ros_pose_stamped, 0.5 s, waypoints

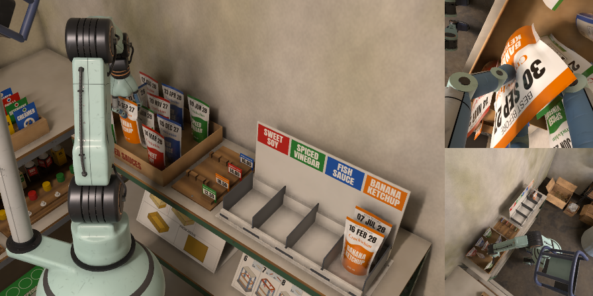R 430 166 190, 3 1 -100, 95 -30 3, 10, tips 0 -13 147, 10 8 146, -12 8 146. Base. Camera -719 -572 1146, 72 26 -64, 33 -94 -1
pose: {position: {x: 0.4297, y: 0.1660, z: 0.1902}, orientation: {x: 0.806, y: 0.592, z: 0.015, w: 0.006}}
gripper: {position: 0.0105}
thumb: {thumb_x: 0.0000, thumb_y: -0.0130, thumb_z: 0.1469}
index: {index_x: 0.0101, index_y: 0.0075, index_z: 0.1461}
middle: {middle_x: -0.0117, middle_y: 0.0079, middle_z: 0.1460}
base: {forward: 0.0000, left: 0.0000, turn_left: 0.000}

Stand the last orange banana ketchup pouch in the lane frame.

pose: {position: {x: 0.4184, y: 0.1476, z: 0.3075}, orientation: {x: 0.806, y: 0.592, z: 0.014, w: 0.006}}
gripper: {position: 0.0000}
thumb: {thumb_x: 0.0000, thumb_y: -0.0067, thumb_z: 0.1442}
index: {index_x: 0.0048, index_y: 0.0029, index_z: 0.1431}
middle: {middle_x: -0.0064, middle_y: 0.0039, middle_z: 0.1431}
base: {forward: -0.0001, left: 0.0002, turn_left: 0.000}
